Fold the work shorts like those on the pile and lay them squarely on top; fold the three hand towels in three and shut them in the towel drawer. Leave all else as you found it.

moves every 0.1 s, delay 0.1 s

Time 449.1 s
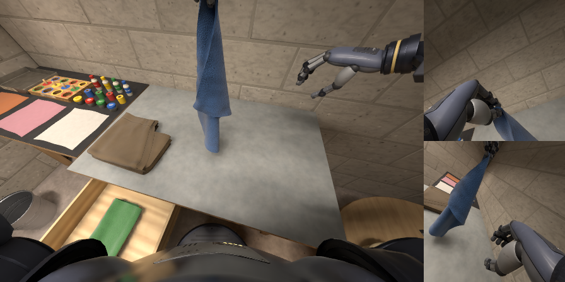C553 R569557340474593526435463566038t515520625i521574625m504573625r487574622l472576609e638542247 L500511343524588541491544411000t516463625i521448626m503450625r487453621l472451609e408496285 E500553

hold
hold
hold
hold
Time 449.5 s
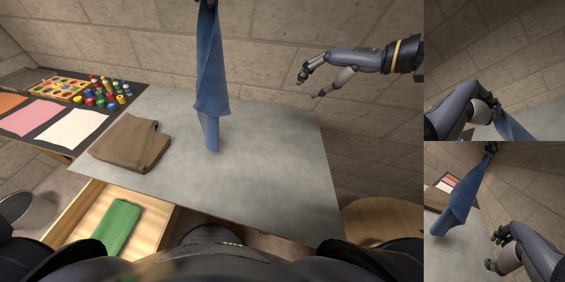C553 R569557340474593526435463566038t515520625i521574625m504573625r487574622l472576609e638542247 L500511343524588541491544411000t516463625i521448626m503450625r487453621l472451609e408496285 E500553

hold
hold
hold
hold
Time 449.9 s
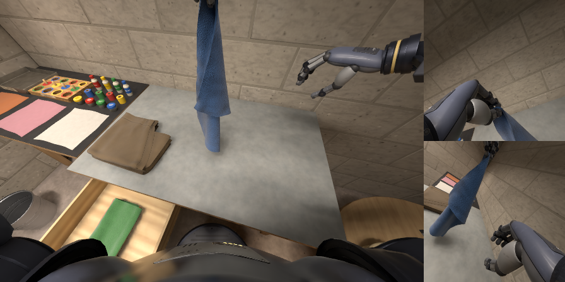C553 R569557340474593526435463566038t515520625i521574625m504573625r487574622l472576609e638542247 L500511343524588541491544411000t516463625i521448626m503450625r487453621l472451609e408496285 E500553

hold
hold
hold
hold
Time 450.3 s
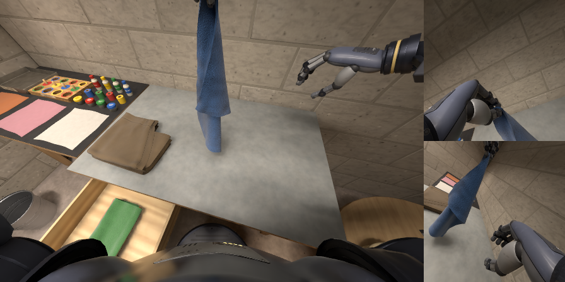C553 R569557340474593526435463566038t515520625i521574625m504573625r487574622l472576609e638542247 L500511343524588541491544411000t516463625i521448626m503450625r487453621l472451609e408496285 E500553

hold
L499499500499497501500
L497499499498494503500
L496499499497492504500
L495499499496490505500
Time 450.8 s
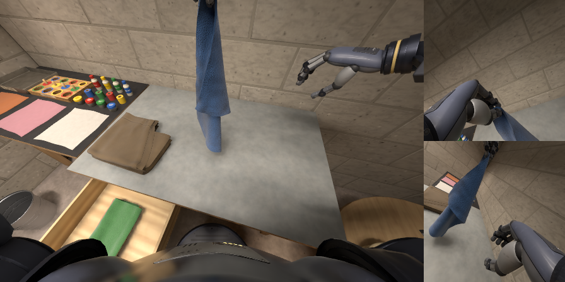C553 R569557340474593526435463566038t515520625i521574625m504573625r487574622l472576609e638542247 L499511343519589541495542410000t515463625i521448626m503450625r487453621l472451609e411494284 E500553

L494499499495488506500
L493499499495487506500
L493499499495486506500
L493499499495486507500
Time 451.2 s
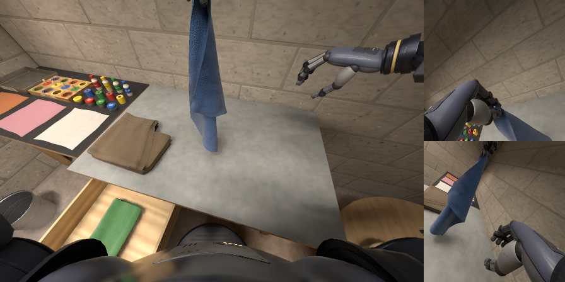C553 R569557340474593526435463566038t515520625i521574625m504573625r487574622l472576609e638542247 L496511343507593537506537407000t515463625i521448626m503450625r487453621l472451609e416490283 E500553

L493499499495487507500e522489495
L492499500495487507500
L492499500495487507500
L493500500495486506500
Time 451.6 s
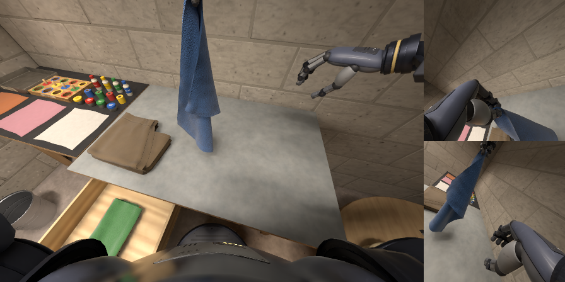C553 R569557340474593526435463566038t515520625i521574625m504573625r487574622l472576609e638541247 L491511342489595529523530408000t515463625i521448626m503450626r487453621l472451609e427485282 E500553

L493500501494486506500
L492500501494486505500
L492500501494487504500
L492500501494486504500e519498501
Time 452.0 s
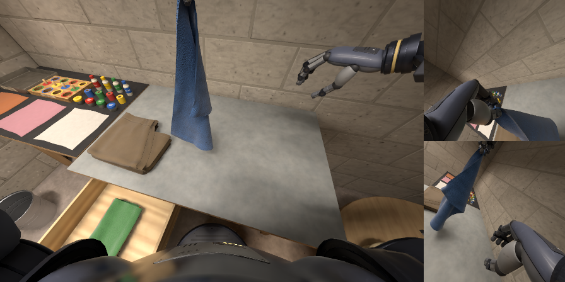C553 R569557340474593526435463566038t515520625i521574625m504573625r487574622l472576609e638541247 L488511342478596518538526411000t515463625i521448626m503450626r487453621l472451609e434484282 E500553

L492500502493486503500e521496498
R500500500 L492500501493486503500e522495495
L492500501493486504500e522497495
L491500501494486504500e523498496
